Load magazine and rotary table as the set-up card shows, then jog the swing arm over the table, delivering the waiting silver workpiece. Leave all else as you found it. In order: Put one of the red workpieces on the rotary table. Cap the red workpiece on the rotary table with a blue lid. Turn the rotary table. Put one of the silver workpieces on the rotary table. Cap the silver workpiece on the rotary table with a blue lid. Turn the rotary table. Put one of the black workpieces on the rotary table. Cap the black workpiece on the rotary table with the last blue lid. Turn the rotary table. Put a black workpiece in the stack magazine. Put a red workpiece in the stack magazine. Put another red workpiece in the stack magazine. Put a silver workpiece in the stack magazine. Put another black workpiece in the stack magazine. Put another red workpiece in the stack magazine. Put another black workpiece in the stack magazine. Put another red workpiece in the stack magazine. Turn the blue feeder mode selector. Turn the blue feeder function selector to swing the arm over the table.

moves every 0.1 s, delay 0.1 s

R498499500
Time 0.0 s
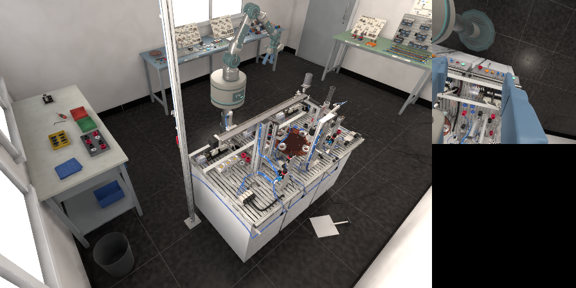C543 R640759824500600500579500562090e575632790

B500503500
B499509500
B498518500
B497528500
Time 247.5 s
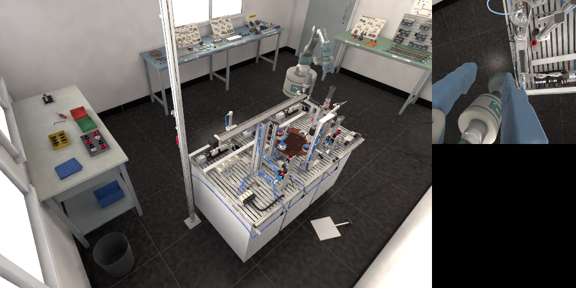C543 R749756756525597498404524489051e749692851

B499544429
B498541433
B498539437
B499536442
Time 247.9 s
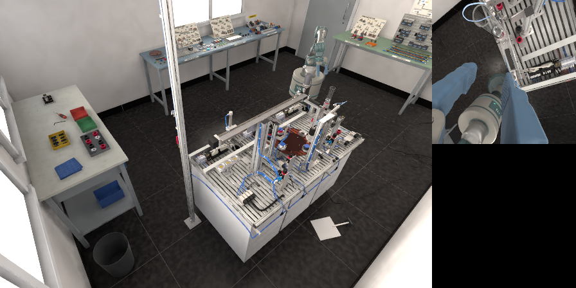C543 R734756753524597493403524509051e754692846

B499532448
B499529453
B498525459
B498521465
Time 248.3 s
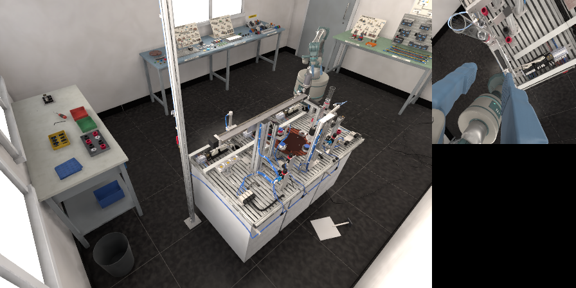C543 R724756752523597490406524523051e757692842

B499518472
B500514478
B500509485
B499505492
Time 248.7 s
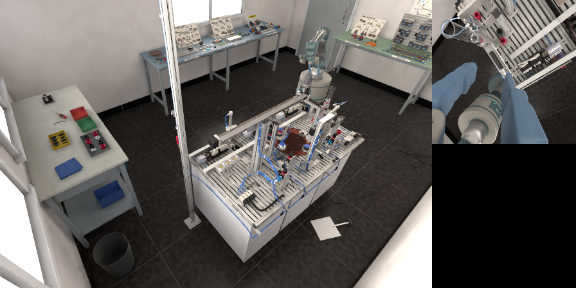C543 R719756753522597488407524529051e758692840

B499503497
B500506500
B501512501
B502520500
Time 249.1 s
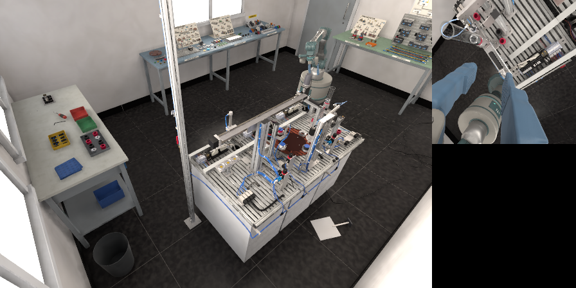C543 R720756750522597488408525530051e760692838

B502527500
B502534500
B503540500
B503546500
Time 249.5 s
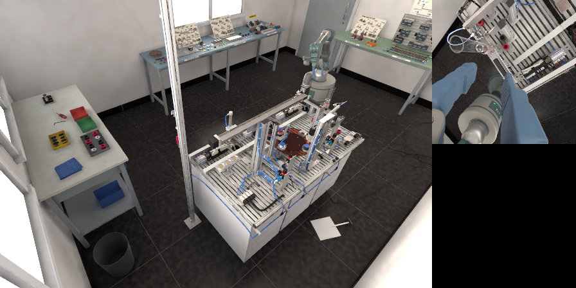C543 R728756739522597488408524530051e768692826

B503552500
B504557500
B504561500
B504564501
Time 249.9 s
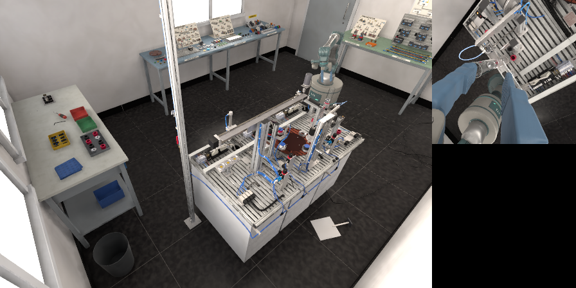C543 R742756719522597488408524530051e781692806

B504567501
B505569500
B505571500
B505572500
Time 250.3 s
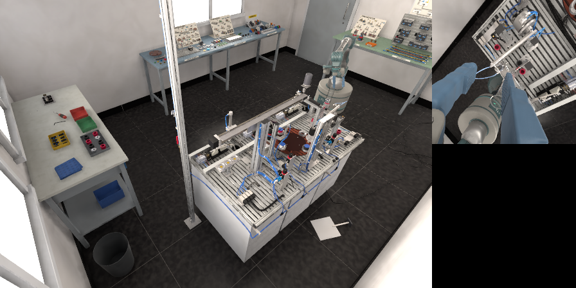C543 R759756694522597488408524529051e798692781

B504572500
B504571500
B505569500
B505567500
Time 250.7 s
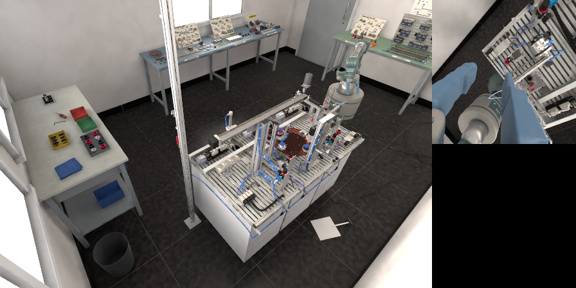C543 R777756668522597488408524529051e816692756

B504564500
B504560500
B504556500
B503551501
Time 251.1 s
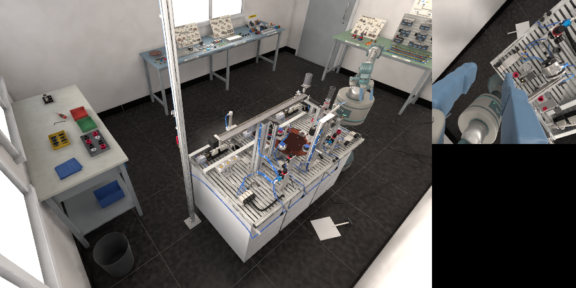C543 R792756646522597488408524529051e831692734

B503546501
B503540500
B502533500
B501526500
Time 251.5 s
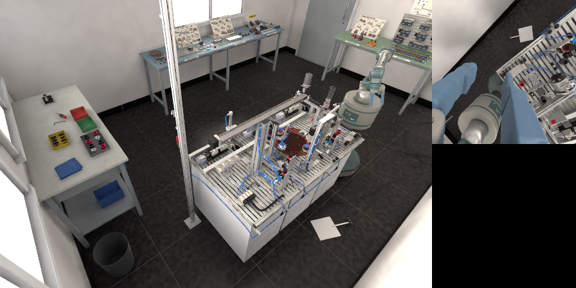C543 R802756631522597488408524529051e841692719

B501520500
B501513500
hold
hold
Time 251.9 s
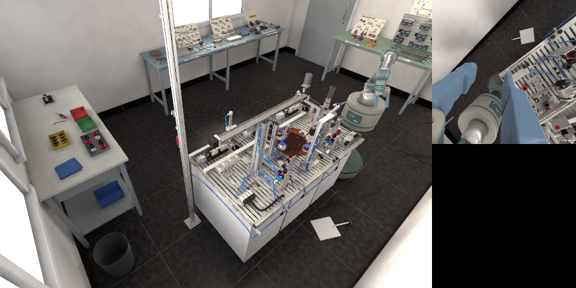C543 R806756626522597488408524529051e845692714

hold
hold
hold
B504500500
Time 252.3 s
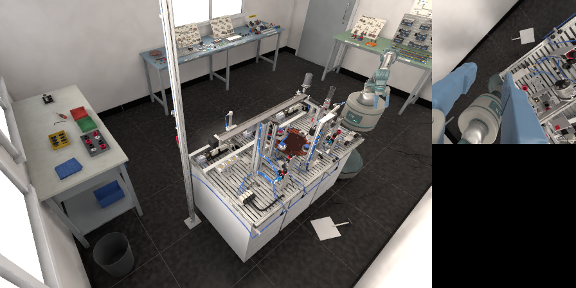C543 R805756627522597488408524529051e845692714

B514499500
B527499499
B533499499
R498500501 B527499499
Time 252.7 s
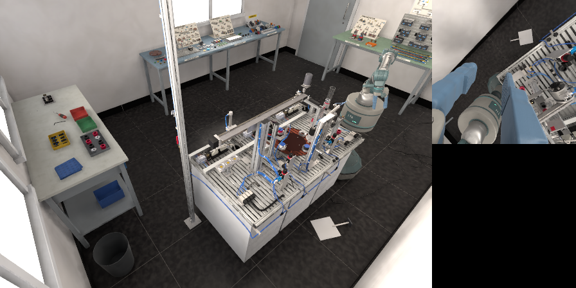C543 R797756621522597488408524530051e837692708

B513499500
hold
hold
hold
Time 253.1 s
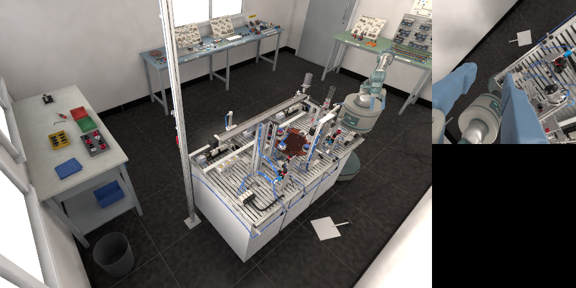C543 R795756620521597488408524529051e835691707

hold
hold
hold
hold
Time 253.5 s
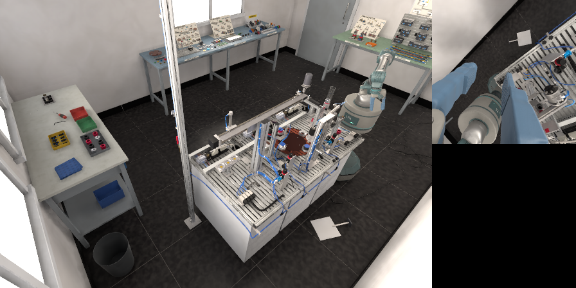C543 R794756619522597488408524530051e834692706

hold
hold
R488504504
R475509508500500501500
R461514511
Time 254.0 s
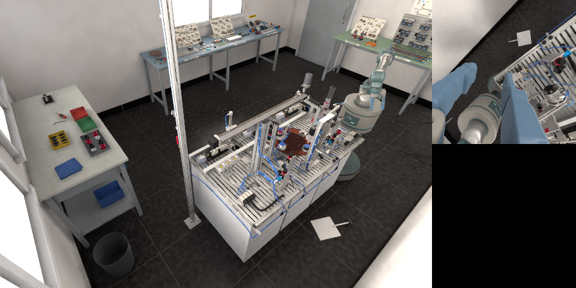C543 R791758620521597488407524529051e832693706

R454517512500500501500
R450519513500500502500
R450519513
R450519513501500502500
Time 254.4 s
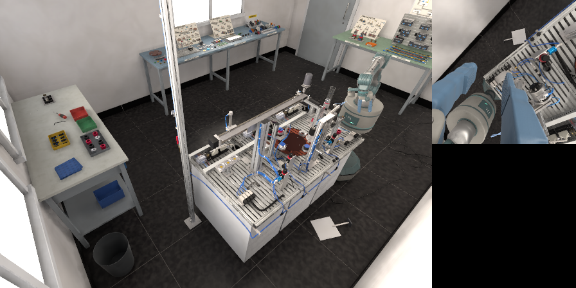C543 R771766625520597488407523529051e820699703

R450520513501500502500
R450520513500500502500
R450519514500500503500
R450519513
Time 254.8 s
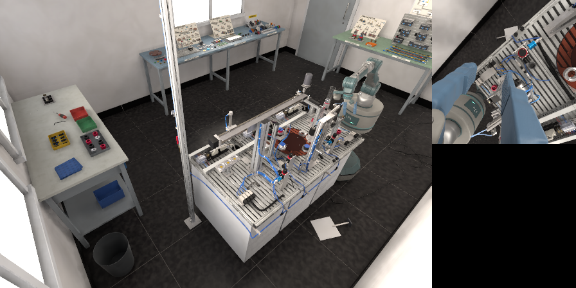C543 R748775630518598489407521529051e806710700

R451521512500500502500
R456525510500500502500
R462529508500500502500
R472534505
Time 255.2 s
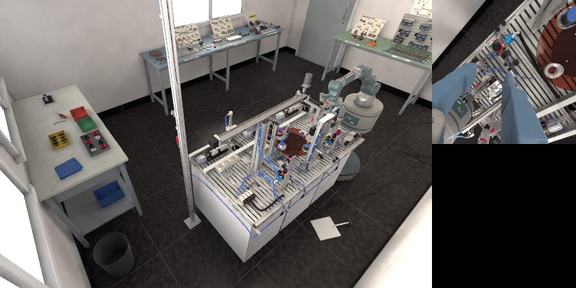C543 R727785634516598489406519529051e792726698

R480538502
R486539500
R490538500
R493536500
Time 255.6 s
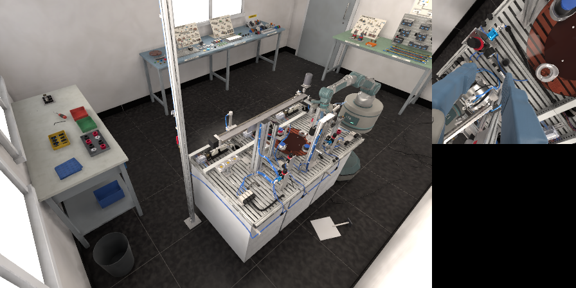C543 R718802635516598490406518529051e786736696

R494533501500500501500
R495531501
R496530502
R497528503
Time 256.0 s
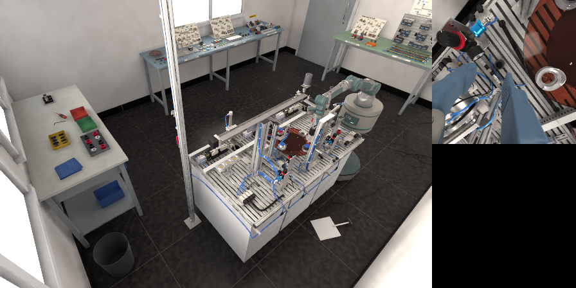C543 R715818635515598490406518529051e784743695

R498527504
R499526504
R500525504
R502523503
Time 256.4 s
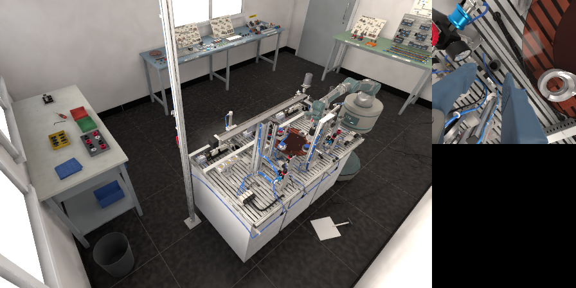C543 R714830636515598490406518529051e782747695

R504522502
R504520501
R504517501
R503509501
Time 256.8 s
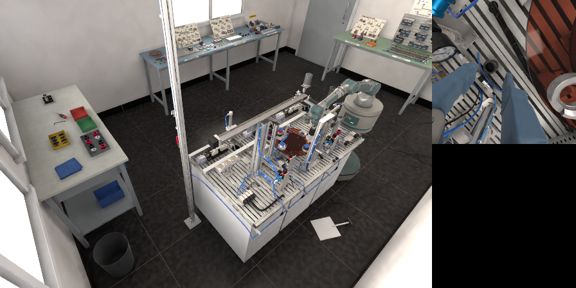C543 R715841637515598490406518529051e781749694

hold
hold
hold
hold
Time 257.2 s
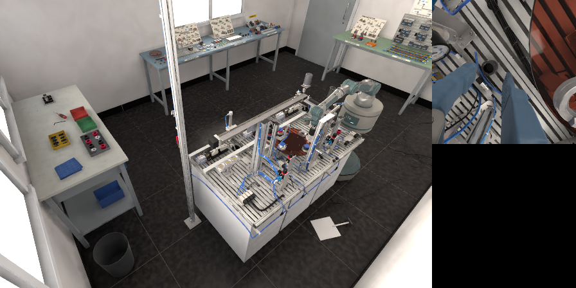C543 R715842637515598490406517529051e781749694

R502498500
R503498499
hold
hold
hold
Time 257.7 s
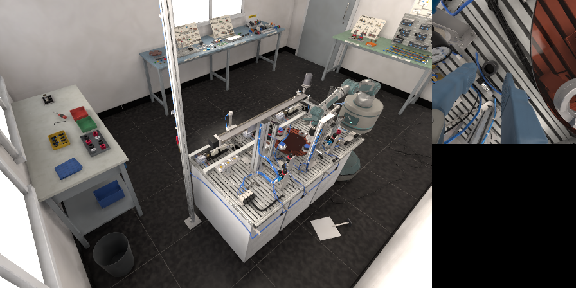C543 R715841637515598490406517529051e782749694

R503508501500500500503
R506517501
R507521501
R507519501
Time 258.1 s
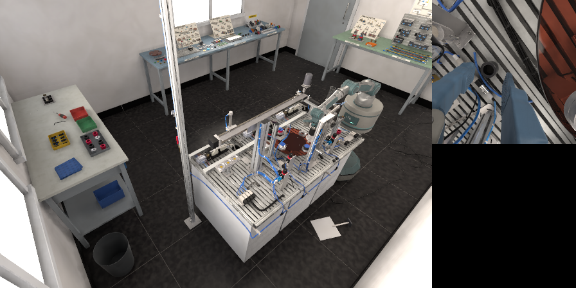C543 R717848637515598490406518529054e781750694

R507516500
R507514499
R506511498
R505509498
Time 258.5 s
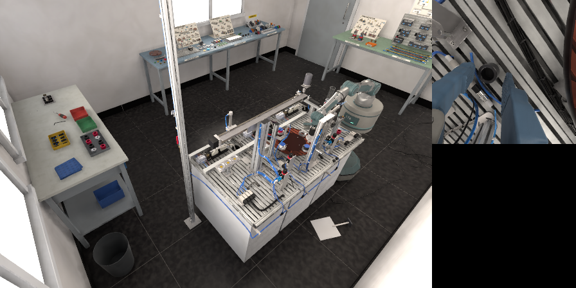C543 R719855636515598490406518529054e781752693

R504507499
R504505500
R503505500
R502505499
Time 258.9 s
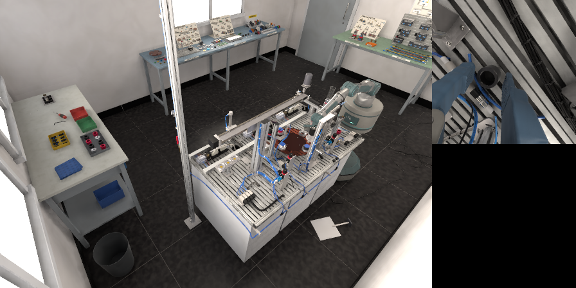C543 R720858636515598490406518529054e781753692

hold
hold
R502498501500500500475
hold
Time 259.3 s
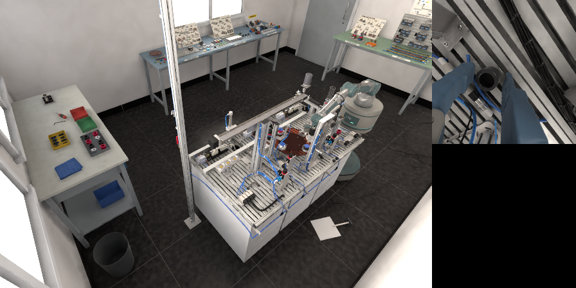C543 R720859636515598490406518529054e781754692

hold
hold
hold
hold
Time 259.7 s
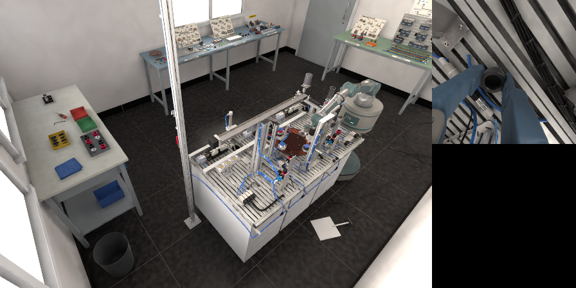C543 R721859636515598490406518529038e781754692

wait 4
R497491502
R493483503
R492477503
R493474502
R494470501
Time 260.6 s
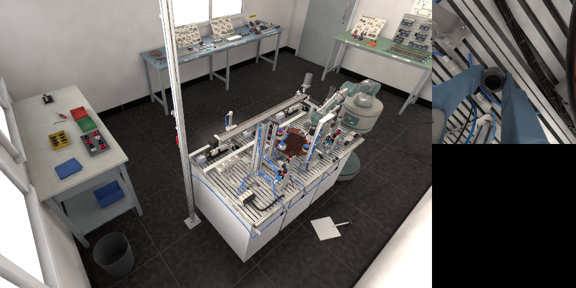C543 R717852636515598490406518529038e781752693

R495468502
R495467503
R496467502
R498465501
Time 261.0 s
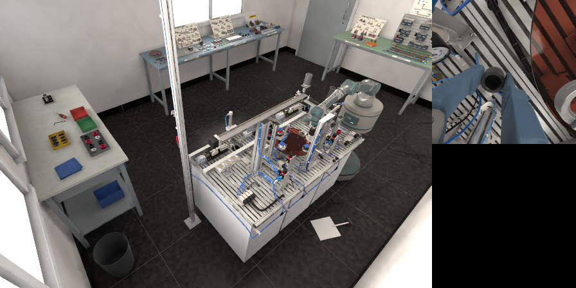C543 R714839637515598490406518529038e782748695

R500464499
R503463498
R505461496
R508458496
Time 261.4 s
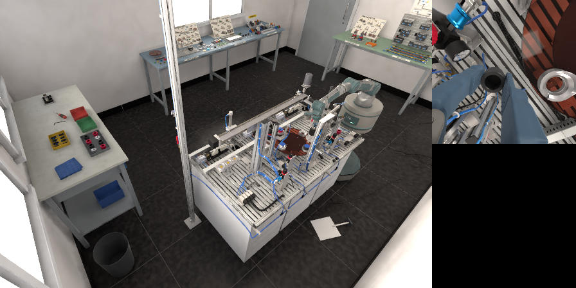C543 R714823636515598490406517529038e783743695

R511456497
R513453499
R515451500
R517450503500499500500
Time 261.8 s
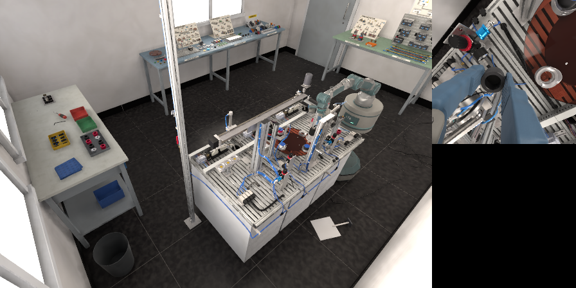C543 R718804634515598490406517529038e788734696

R518451510500497501500
R518459529499491502500
R519469548498484504500
R520474560498480505500
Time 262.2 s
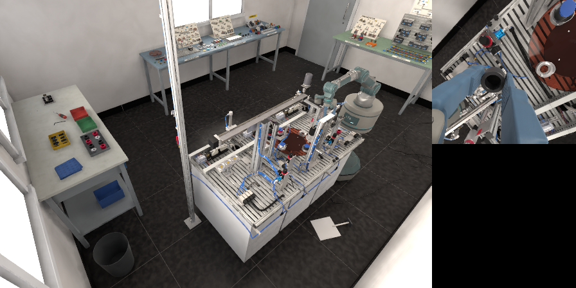C543 R725785642513599490403515519038e798714705

R521476564500478505500
R520477565501478505500
R520477564501478505500
R520476565501477504500
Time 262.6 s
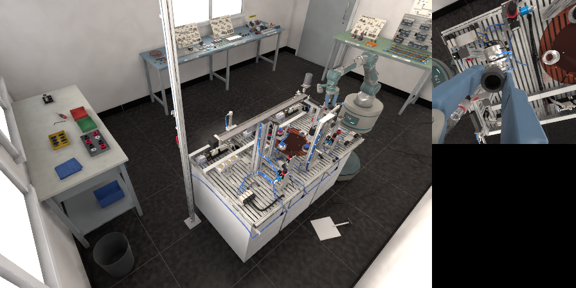C543 R733775670508599491401506487038e814694723

R520476565501477504500
R520476564502477504500
R520477563503477504500
R518479557503479503500
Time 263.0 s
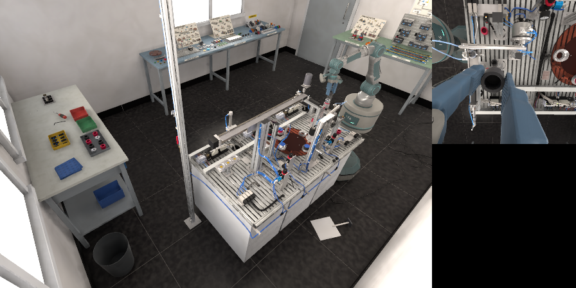C543 R742765698503600494411500454038e831684737

R515482548503483502500
R510486535502487501500
R507490523502491500500
R504495512
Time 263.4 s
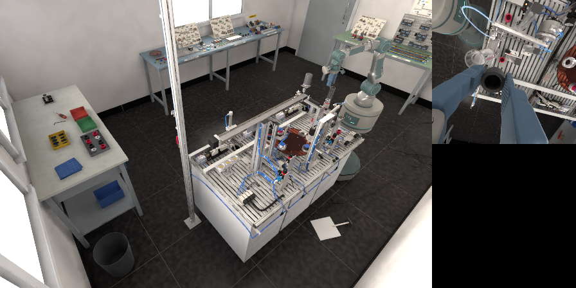C543 R747758717501600496425498434038e839681742

R502498504501499500500
hold
hold
R511504501499500501500
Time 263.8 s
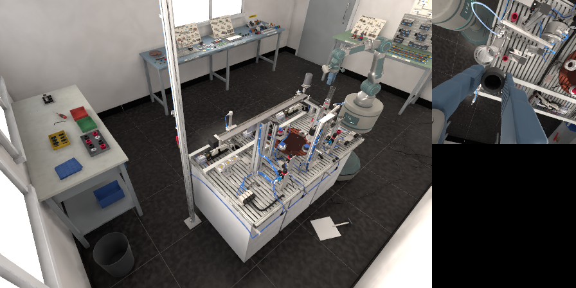C543 R748758719501600498427499432038e839681742

R521509502
R526511502499500501500
R523513502499500501500
R515514501
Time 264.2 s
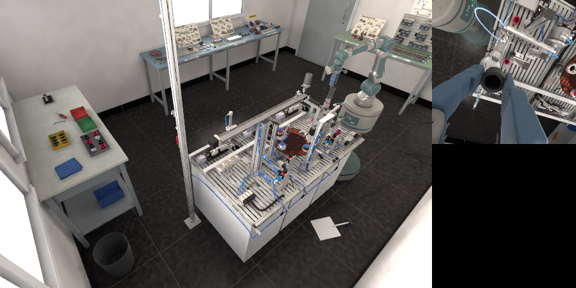C543 R757763720499600496427497432038e848680744

R508513501499500500500
R503510500
R502507501
R502504500
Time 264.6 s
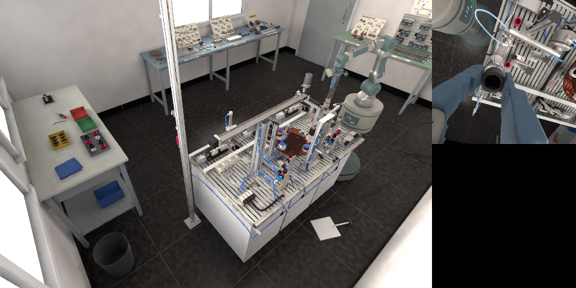C543 R758768720499600495427496432038e849680744

R502504500
hold
hold
R501501500500500500510
hold
